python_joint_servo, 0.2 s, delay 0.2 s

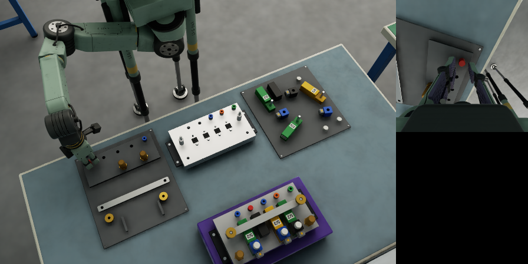R joints 107 104 -79 100 -74 98 -112, 506 -408 41, 0 0 -100, -96 -29 0, 28. Torso joints 573. Base. Camera 1079 -246 1149, -41 17 -90, 41 91 -2
arm.servo_j([1.874, 1.812, -1.383, 1.740, -1.296, 1.709, -1.961])
arm.gripper.move(0.028)
torso.move(0.573)
base.move(0.000, 0.000, 0.000)

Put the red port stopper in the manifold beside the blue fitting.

arm.servo_j([1.875, 1.807, -1.389, 1.745, -1.303, 1.703, -1.959])
